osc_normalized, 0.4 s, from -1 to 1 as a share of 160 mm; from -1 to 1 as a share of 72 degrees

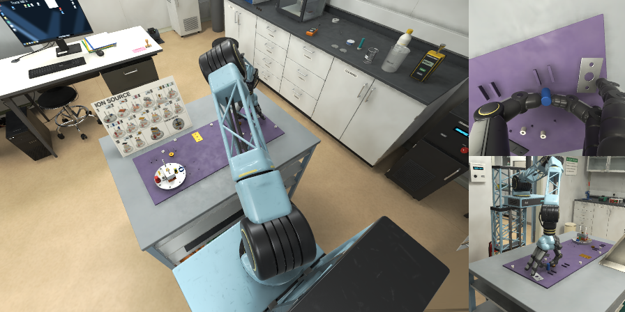R 741 -467 33, 0 0 -100, -36 -93 0, 12, tips 0 -20 157, 30 99 174, 0 15 160, -30 103 173. Base. Camera 1 159 913, 49 -36 -80, -59 -81 0

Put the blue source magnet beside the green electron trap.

[-0.030, 0.126, 0.230, 0.000, -0.001, -0.021, 1.00, 0.000, 0.000, 0.000, 0.000, -0.010, 0.004, 0.000, 0.000, 0.000, 0.000, 0.000, 0.000, 0.000, 0.000, 0.000]
